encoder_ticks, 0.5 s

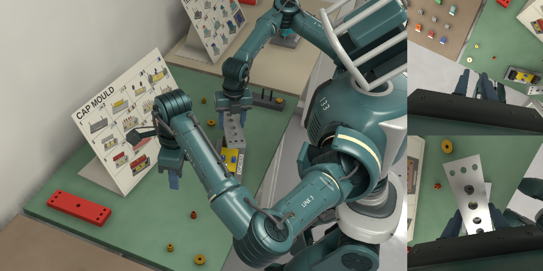R joints 105 22 -104 107 -79 78 -38, 394 -35 131, 0 0 -100, -86 -51 0, 56. L joints 132 72 -105 104 109 -111 48, 380 380 302, 0 0 -100, 25 -97 0, 25. Torso joints 398. Base. Camera 61 967 1046, 29 -68 -68, -92 -40 1
3244,2293,867,3264,1154,2940,1613,56,3547,2869,857,3231,3285,783,2594,25,398,0,0,2048

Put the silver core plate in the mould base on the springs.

3247,2171,863,3212,1172,2912,1860,46,3547,2870,857,3233,3284,785,2594,25,399,0,0,2048
